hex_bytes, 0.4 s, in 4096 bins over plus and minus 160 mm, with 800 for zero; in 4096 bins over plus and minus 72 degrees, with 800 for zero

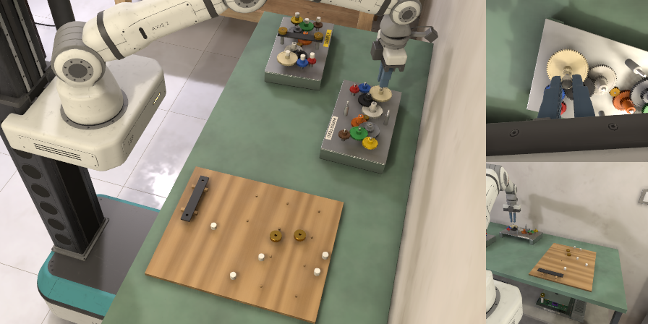R 362 937 1077, 0 100 0, 5 0 -100, 12. Base. Camera 1893, 0 76 65, 100 0 0

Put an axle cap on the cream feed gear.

80380689B800800800FF7800800800
